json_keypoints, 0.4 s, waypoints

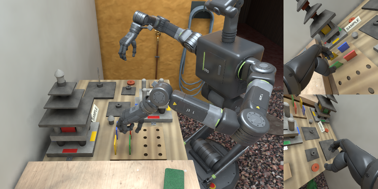R 414 -349 196, 0 0 -100, 97 24 0, 51, tips 15 13 124, 24 79 125, 6 80 125, -10 40 66, -22 39 59. L 617 124 106, 3 -2 -100, -86 51 -4, 32, tips 15 -23 124, 24 -71 125, 6 -71 125, -10 -41 66, -22 -39 60. Base. Camera 857 695 700, -37 -74 -56, -89 45 0
{"right": {"points": [414.8, -349.2, 315.8, 379.6, -357.5, 195.9, 448.9, -340.2, 195.7], "thumb": [14.8, 13.4, 124.3], "index": [24.2, 79.4, 125.4], "middle": [6.5, 80.1, 125.3], "ring": [-9.8, 40.1, 65.9], "little": [-21.5, 39.5, 59.3]}, "left": {"points": [613.4, 126.9, 225.6, 594.2, 137.4, 104.7, 639.4, 110.9, 106.6], "thumb": [15.2, -23.4, 124.0], "index": [24.0, -70.7, 125.3], "middle": [5.8, -71.1, 125.1], "ring": [-10.2, -40.7, 66.3], "little": [-21.8, -39.0, 59.6]}, "base": [0.0, 0.0, 0.000]}

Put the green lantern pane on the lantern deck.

{"right": {"points": [414.8, -349.6, 315.5, 379.7, -357.7, 195.6, 449.1, -340.7, 195.5], "thumb": [15.2, 13.1, 124.3], "index": [24.2, 79.5, 125.4], "middle": [6.4, 80.3, 125.3], "ring": [-9.8, 40.1, 65.7], "little": [-21.4, 39.2, 59.4]}, "left": {"points": [624.1, 136.5, 183.6, 604.9, 145.5, 62.6, 652.0, 122.4, 64.8], "thumb": [15.3, -23.7, 124.0], "index": [23.9, -70.7, 125.3], "middle": [5.8, -71.1, 125.0], "ring": [-10.3, -40.7, 64.8], "little": [-21.5, -39.0, 59.6]}, "base": [0.3, 0.7, 0.000]}
